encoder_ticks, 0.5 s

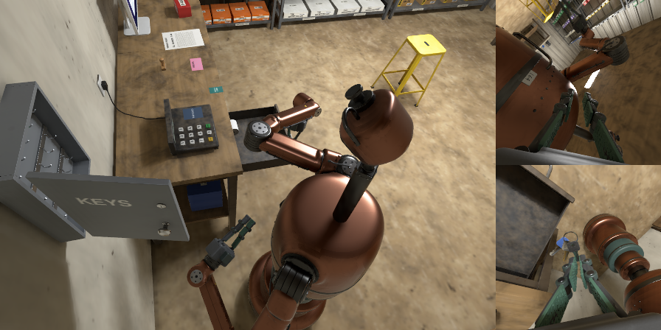R joints 105 4 115 131 78 97 -27, 366 -426 271, -7 32 -94, -100 -6 5, 8. L joints -2 48 -10 127 -29 67 39, 288 132 464, -21 -93 32, 58 14 80, 22. Torso joints 376. Camera 103 526 1528, 26 -49 -84, -85 -53 5
3246,2097,3359,3543,2936,3152,1741,8,2024,2589,1935,3493,1721,2813,2487,22,376

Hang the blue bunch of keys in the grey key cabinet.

3280,2165,3386,3567,2838,3176,1431,0,2148,2468,1662,3354,1696,2750,2567,22,375
